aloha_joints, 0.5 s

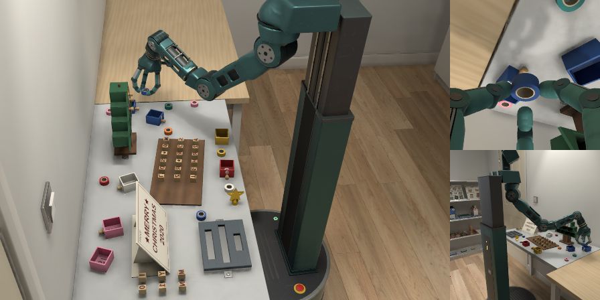R joints 48 39 78 -11 -84 -130, 481 -398 92, 32 16 -94, 4 98 18, 30, tips 0 -25 152, 23 13 151, -16 9 149. Torso joints 622. Base. Camera 509 1327 1228, -16 -75 -64, -98 18 4
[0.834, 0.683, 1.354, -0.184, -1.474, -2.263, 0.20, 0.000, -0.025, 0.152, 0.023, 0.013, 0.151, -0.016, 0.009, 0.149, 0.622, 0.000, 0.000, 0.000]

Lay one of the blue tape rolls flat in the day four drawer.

[0.779, 0.852, 1.057, -0.114, -1.326, -2.363, 0.10, 0.000, -0.021, 0.150, 0.017, 0.009, 0.149, -0.016, 0.009, 0.149, 0.622, 0.000, 0.000, 0.000]
